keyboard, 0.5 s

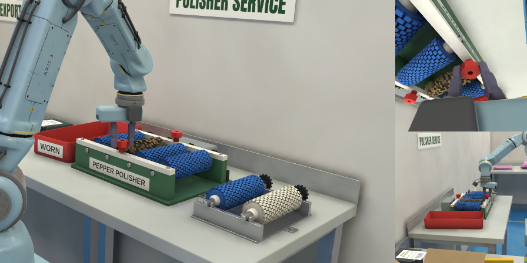R -147 304 1181, 0 100 0, -90 0 -44, 30. Camera 404, 2 22 98, 100 -7 0

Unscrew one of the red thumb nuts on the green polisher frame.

> a13 w8 q59 x29
